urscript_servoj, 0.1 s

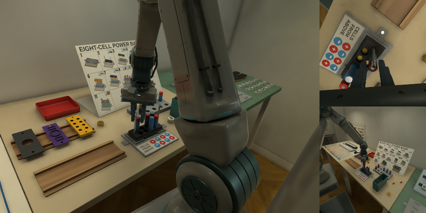R joints -11 24 -27 122 17 38 14, 464 -87 879, 0 0 -100, 67 74 0, 23. Torso joints 470. Camera -66 250 1282, 68 -55 -48, -58 -81 12
servoj([-0.1847, 0.4116, -0.4678, 2.1267, 0.2951, 0.6666, 0.2520])
rq_move(202)
set_torso([0.470])

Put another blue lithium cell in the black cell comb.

servoj([-0.1998, 0.3798, -0.4852, 2.1144, 0.2688, 0.7067, 0.2734])
